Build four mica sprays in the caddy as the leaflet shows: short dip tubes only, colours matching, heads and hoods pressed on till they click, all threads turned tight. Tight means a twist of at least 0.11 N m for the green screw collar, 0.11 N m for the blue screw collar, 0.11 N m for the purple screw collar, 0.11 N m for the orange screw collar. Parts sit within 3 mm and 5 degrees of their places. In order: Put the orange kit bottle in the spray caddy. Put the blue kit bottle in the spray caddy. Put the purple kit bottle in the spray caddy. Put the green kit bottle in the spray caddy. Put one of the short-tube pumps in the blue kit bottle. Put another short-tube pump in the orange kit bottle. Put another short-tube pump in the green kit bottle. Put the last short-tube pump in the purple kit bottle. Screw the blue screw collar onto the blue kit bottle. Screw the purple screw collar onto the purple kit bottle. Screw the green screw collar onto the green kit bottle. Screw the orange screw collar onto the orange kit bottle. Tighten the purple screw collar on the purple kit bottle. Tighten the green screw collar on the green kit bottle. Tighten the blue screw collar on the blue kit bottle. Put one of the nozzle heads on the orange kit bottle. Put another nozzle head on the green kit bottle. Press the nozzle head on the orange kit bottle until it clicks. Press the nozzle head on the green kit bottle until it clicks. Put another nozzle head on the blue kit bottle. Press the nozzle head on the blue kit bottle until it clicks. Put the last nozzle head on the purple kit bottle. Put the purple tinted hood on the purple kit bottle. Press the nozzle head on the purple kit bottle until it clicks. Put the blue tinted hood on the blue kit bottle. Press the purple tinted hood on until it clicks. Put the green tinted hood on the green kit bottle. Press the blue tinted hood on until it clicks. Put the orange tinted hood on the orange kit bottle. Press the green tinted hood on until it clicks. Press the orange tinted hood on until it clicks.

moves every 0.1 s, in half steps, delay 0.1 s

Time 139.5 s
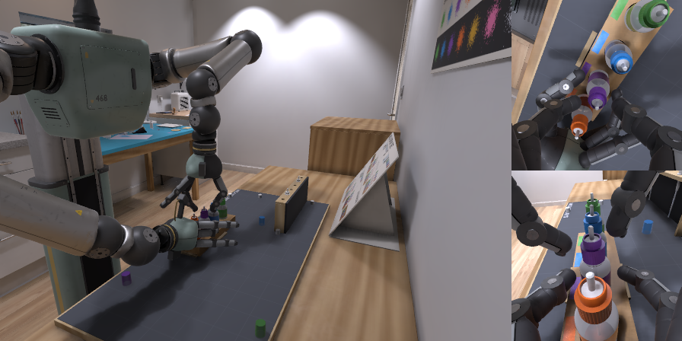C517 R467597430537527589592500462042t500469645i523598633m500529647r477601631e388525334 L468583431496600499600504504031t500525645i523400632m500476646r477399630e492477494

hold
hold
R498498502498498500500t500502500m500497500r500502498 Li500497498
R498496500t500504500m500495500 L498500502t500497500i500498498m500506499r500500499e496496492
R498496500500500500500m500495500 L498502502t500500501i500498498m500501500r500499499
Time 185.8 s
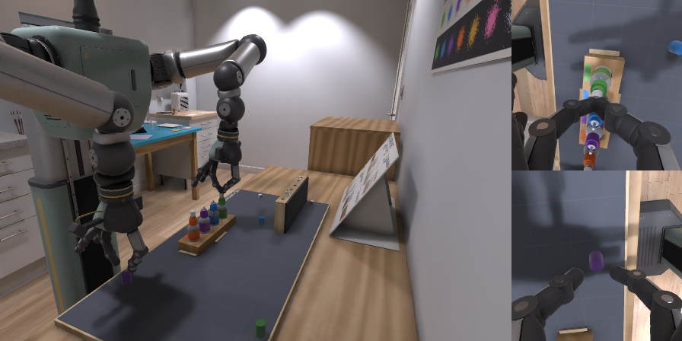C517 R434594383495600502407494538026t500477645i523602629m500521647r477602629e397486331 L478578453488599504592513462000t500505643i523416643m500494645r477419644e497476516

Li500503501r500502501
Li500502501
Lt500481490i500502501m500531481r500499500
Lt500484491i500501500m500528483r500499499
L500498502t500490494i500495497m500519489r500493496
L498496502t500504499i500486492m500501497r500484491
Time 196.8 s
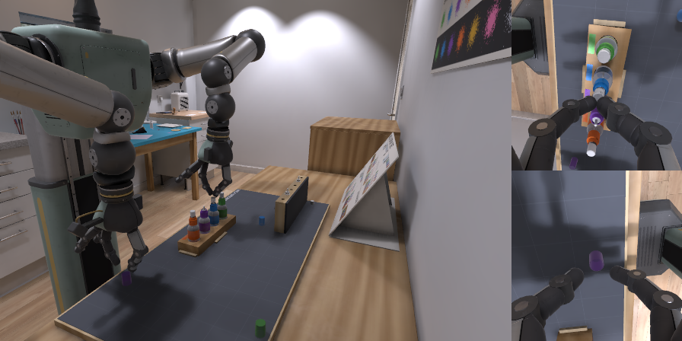C517 R433594383495600502407495538026t500477645i523602629m500521647r477602629e396486331 L473576443489599505592512462000t500509645i523397629m500493647r477397629e495474505

L500504502t500480490i500506505m500529483r500505504
L500506504t500486493i500506505m500521489r500508506
L498508504t500493497i500506505m500511496r500507505
L498508504t500499499i500506505m500504499r500506505
L498510504t500495497i500507505m500510495r500507504
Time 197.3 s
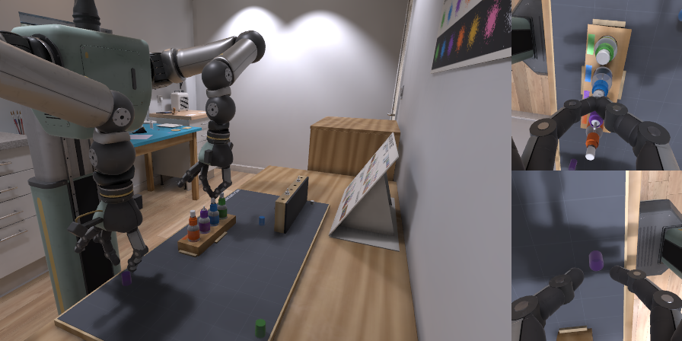C517 R433594383495600502407495538026t500477645i523602629m500521647r477602629e396486331 L473578443489599505592512462000t500507645i523405635m500494646r477405635e495475505

L498514504t500485492i500506504m500524487r500507504
L498520504t500476485m500534476r500504503
L498526504t500475485i500506503m500535475r500507504
L498526506t500476486i500506504m500535476
Li500507504r500504502
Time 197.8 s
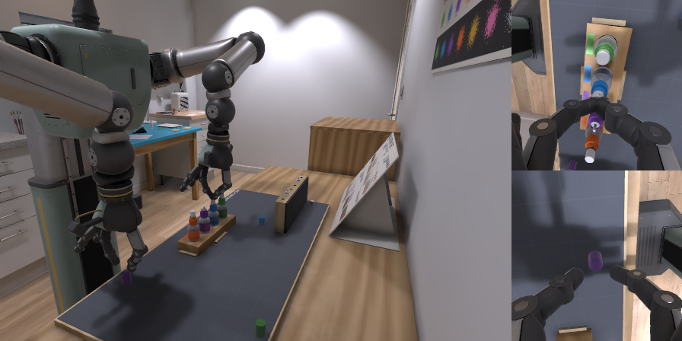C517 R433594383495600502407495538026t500477645i523602629m500521647r477602629e397486332 L473579442489599504592511462000t500506643i523413640m500495645r477414641e495477505

L498514506t500477487i500506503r500504502
L498504506i500503501r500504502
L498498504i500503501
L498494504i500503501r500503501
Lr500502501
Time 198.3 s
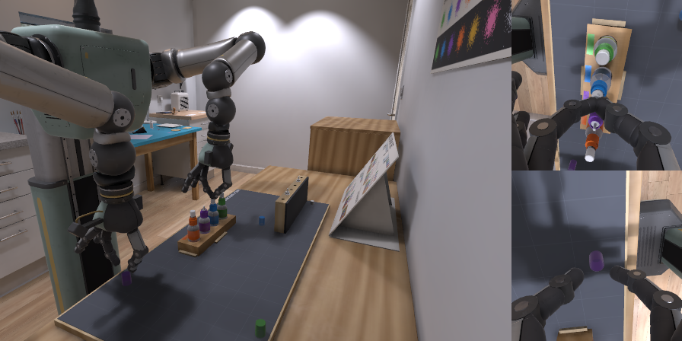C517 R434594383495600502407494537026t500477645i523602629m500521647r477602629e397486331 L473578443489599505592512462000t500506644i523420644m500495645r477421645e495476505

hold
L498498502
hold
hold
L498498502
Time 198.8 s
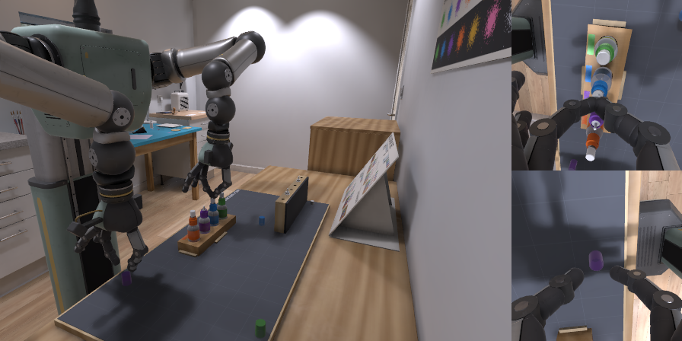C517 R433594383495600502407495538026t500477645i523602629m500521647r477602629e396486331 L473578443489599505592512462000t500505644i523422645m500495645r477422645e495476505

L498496502t500486492i500494497m500525485r500494497
Lt500502498i500486492m500504496r500484490
L498496502t500515501i500481489m500487501r500482489
Lt500515501i500485490m500485502
L500492504i500489492r500489492
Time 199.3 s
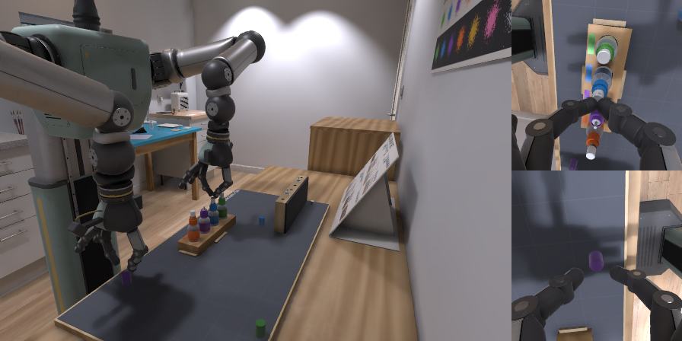C517 R433594383495600502407495538026t500477645i523602629m500521647r477602629e396486331 L473577443489599505592512462010t500515644i523405635m500487646r477405635e495476505

L502476506500502500500i500492494m500493501r500492494
L511458509500506500500t500503500m500498500e495468514
L538450526498520500500t500501500e494458534
L567454546496536500500
L590472559496548502500
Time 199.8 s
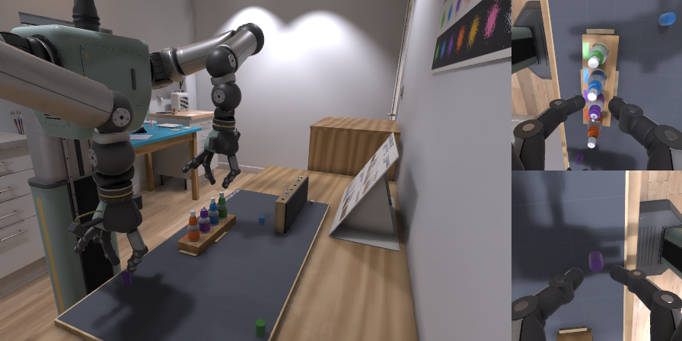C517 R433594383495600502407495538026t500477645i523602629m500521647r477602629e396486331 L479568446490599505587512452023t500521645i523397629m500480647r477397629e494469509

L602494566496554502500t500499500m500501500
L606506568496556502500
L606508570496558500500
L608510570496560500500e498492526
L608510570496560500500e497492514
